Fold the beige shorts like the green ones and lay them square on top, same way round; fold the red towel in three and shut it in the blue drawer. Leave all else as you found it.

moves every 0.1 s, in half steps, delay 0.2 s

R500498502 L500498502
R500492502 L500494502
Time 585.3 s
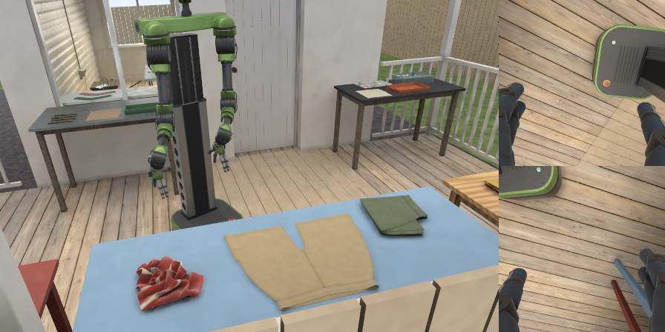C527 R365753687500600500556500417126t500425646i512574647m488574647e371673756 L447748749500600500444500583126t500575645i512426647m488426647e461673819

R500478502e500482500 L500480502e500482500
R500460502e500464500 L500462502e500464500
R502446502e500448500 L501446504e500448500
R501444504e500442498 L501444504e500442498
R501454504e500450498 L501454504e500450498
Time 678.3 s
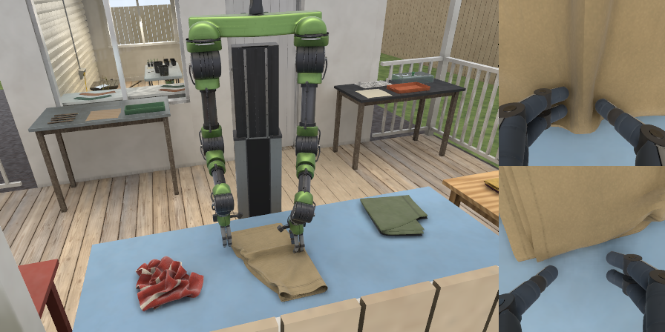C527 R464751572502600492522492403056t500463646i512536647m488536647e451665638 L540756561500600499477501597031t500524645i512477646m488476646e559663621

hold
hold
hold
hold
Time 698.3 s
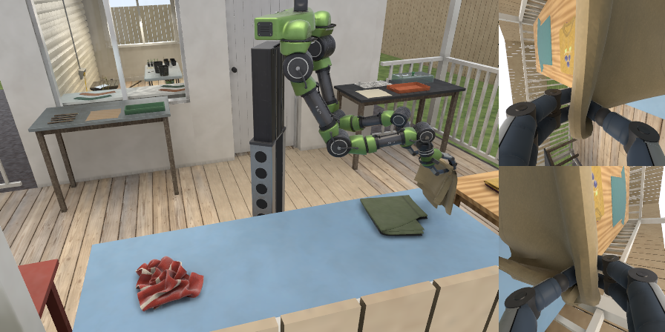C527 R712686597584553507553415505003t500493641i512512646m488513646e589654606 L708686647584554507446584495003t500508641i512487646m488487646e605662698

hold
hold
hold
hold
hold
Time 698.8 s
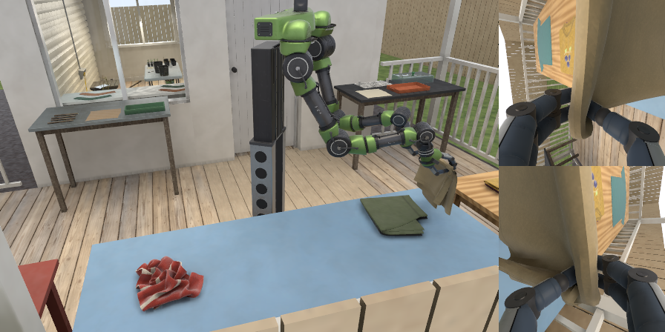C527 R712686597584553507553415505003t500493641i512512646m488513646e589654606 L707686647584554507446584495003t500508641i512487646m488487646e605662698

hold
hold
hold
R498500498 L496500498
R495502494 L495502494
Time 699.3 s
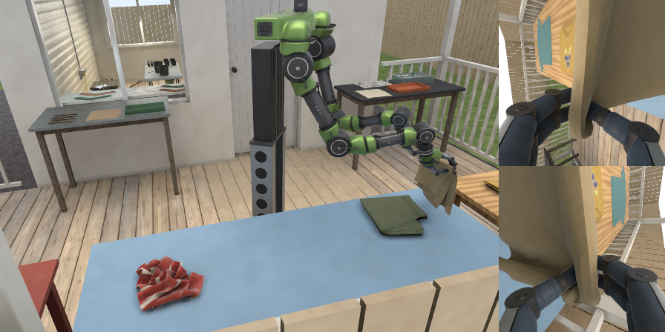C527 R712686597584553507553415505003t500493641i512512646m488513646e589654606 L707686647584554507446584495003t500508641i512487646m488487646e605662698

R493504491 L493504489
R490506485 L492506485
R490510481 L488510481
R488512479 L486512480500500498500
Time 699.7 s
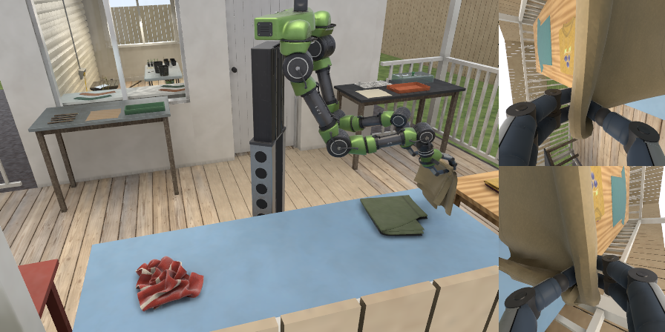C527 R711687596584553507553415505003t500493641i512512646m488513646e589654605 L707687647584554507446584495003t500508641i512487646m488487646e605662698

R484514480 L482514480
R482514482 L480516482
R480514484 L478514484
R478514486 L476514487
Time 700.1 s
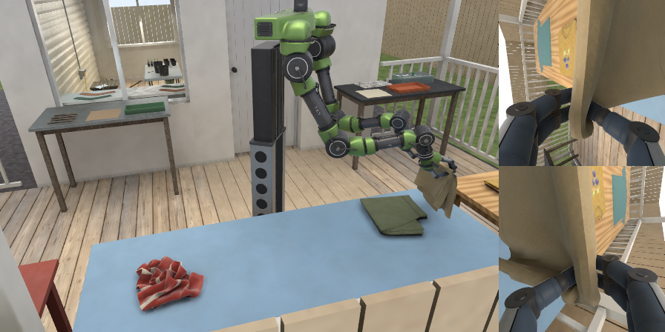C527 R710688594584553507553415505003t500493641i512512646m488513646e587655605 L706688644584553507447585495003t500508641i512487646m488487646e605661697

R474512487 L474512487
R472512487 L473512489m500519491
R471512489 L473512489500498500500
R471512489 L471512489
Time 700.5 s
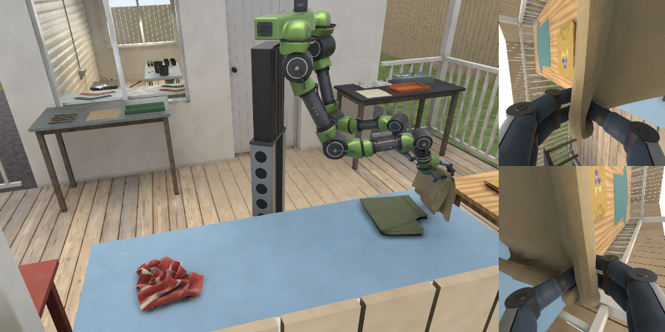C527 R707691591584553507553415505003t500493641i512512646m488513646e585656604 L703691641584553507447585495003t500508641i512487646m488487646e603662697

R471512491 L471514491
R471512491 L471514493
R471514491 L471516493
R473514493 L471514493
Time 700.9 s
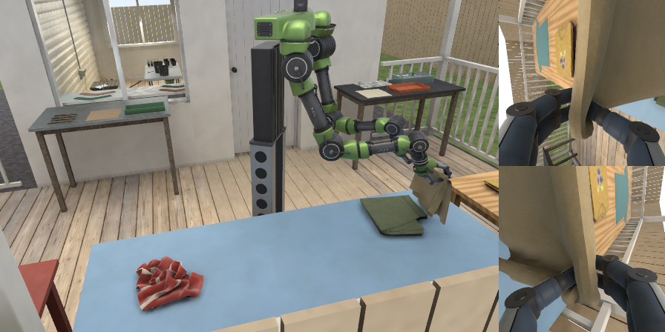C527 R703693589584553507553415505003t500493641i512512646m488513646e581657604 L699693639584553508447585495003t500508641i512487646m488488646e601662697

R473516493 L473516493
R473518495 L473516495
R475518495 L475518495
R475520497 L475520497
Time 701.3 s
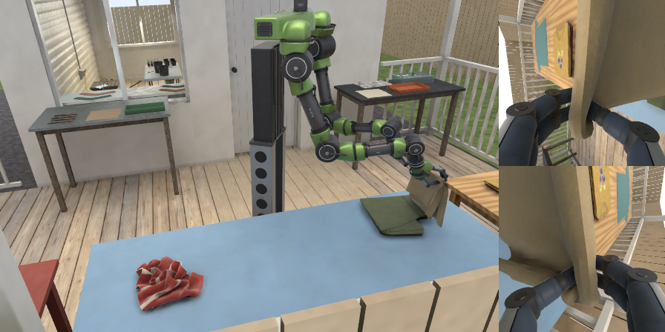C527 R700695588584553507553415505003t500493641i512512646m488513646e577659604 L695695638584553508447585495003t500508641i512487646m488488646e599663698

R476522499500500502500 L476522499
R478522499 L478522501500500502500
R480520498 L480520500
R482518500 L482518500498500502500
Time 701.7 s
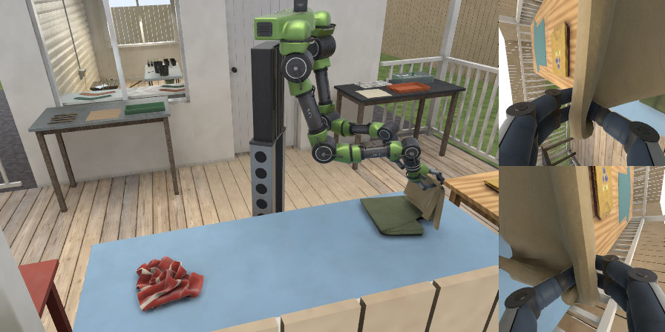C527 R696699587584553507553415505003t500493641i512512646m488513646e574660605 L691699637584553508447585495003t500508641i512487646m488488646e598663699

R486516502 L486516502
R488512501 L488512501
L492508503
hold
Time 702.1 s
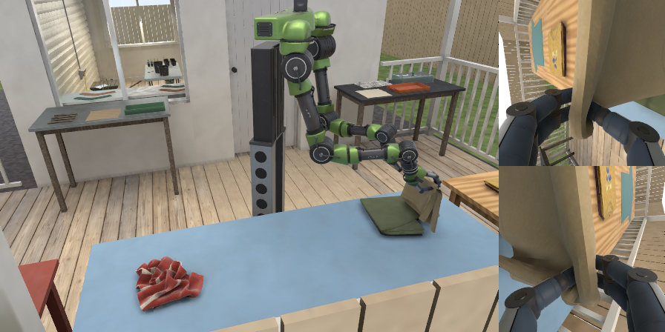C527 R693702587584554507554416505003t500493641i512512646m488513646e572661605 L689702637584554508446584495003t500508641i512487646m488488646e596663700

hold
hold
hold
hold
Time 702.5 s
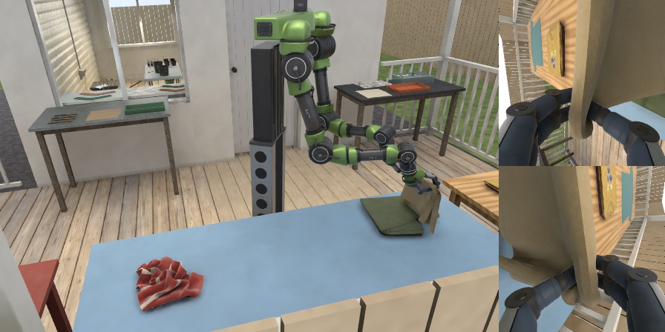C527 R692703587584554507554416505003t500493641i512512646m488513646e571661605 L688703637584554508446584495003t500508641i512487646m488488646e596664701

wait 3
R496500500 L496500500
R494502501 L494502501
R492506501500498502500 L490506499
R488510499 L488510499500500502500
R486514500 L484514500
R484518500498500502500 L484516500
R482518502 L482518502
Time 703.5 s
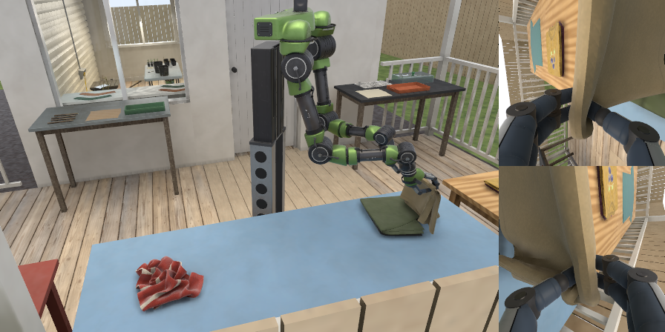C527 R692704587584554508554416505003t500493641i512512646m488513646e571661605 L687704637584554508446584495003t500508641i512487646m488488646e596664701

R480518502498500502500 L480518502500500502500
R480518502 L480518502
R482518502 L480518504
R482518504 L480518504
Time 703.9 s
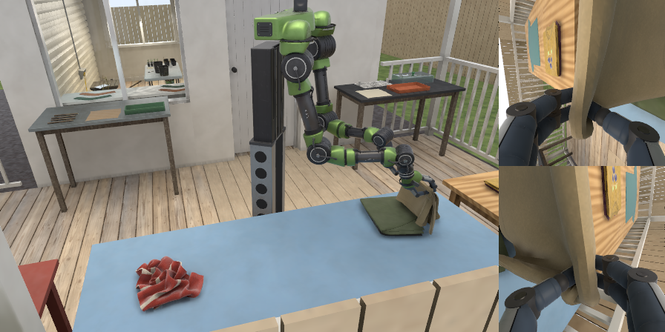C527 R690707587583555507555417505003t500493641i512512646m488513646e569662605 L685707637583555508445583495003t500508641i512487646m488488646e595664702

R481518506 L481518506
R481518508 L481518508
R481516510 L481518510
R481516512 L481518512
